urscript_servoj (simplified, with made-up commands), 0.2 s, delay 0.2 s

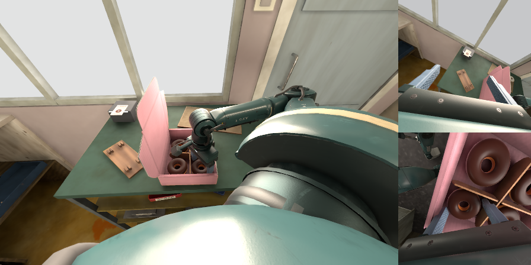R joints 53 72 -69 139 -108 89 -20, 285 -256 37, -1 0 -100, 100 -9 -1, 80. L joints 97 47 -45 116 -97 88 44, 457 139 448, 69 -45 -57, -46 -88 14, 110. Torso joints 386. Base. Head -44 44. Camera 89 -57 478, 52 -50 -69, -69 -73 0
right: servoj([0.9211, 1.2642, -1.2018, 2.4309, -1.8790, 1.5507, -0.3488])
right: rq_move(70)
left: servoj([1.6869, 0.8273, -0.7818, 2.0168, -1.6865, 1.5357, 0.7760])
left: rq_move(0)
set_torso([0.386])
set_base([0.000, 0.000, 0.0000])
set_head([-0.7594, 0.7648])

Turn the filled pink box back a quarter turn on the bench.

right: servoj([1.0731, 1.2691, -1.0542, 2.4278, -1.6538, 1.6601, -0.3943])
left: servoj([1.6748, 0.7631, -0.8416, 1.8642, -1.6186, 1.5880, 0.4921])
set_base([0.000, 0.000, 0.0002])
